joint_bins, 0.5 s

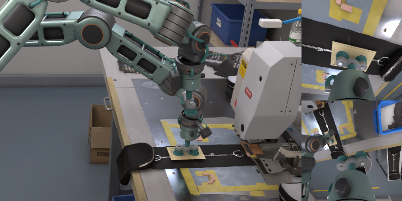R joints 145 -13 -4 83 -30 -52 -149, 613 -116 260, 10 10 -99, -1 -99 -10, 40. L joints 106 -17 1 52 -7 -54 112, 679 60 10, -1 1 -100, -100 1 1, 0. Torso joints 609. Camera 279 -1154 797, 20 88 -44, 98 -18 8

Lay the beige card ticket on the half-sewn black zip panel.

128 128 128 128 128 128 128 255 124 127 128 123 130 127 130 0 128
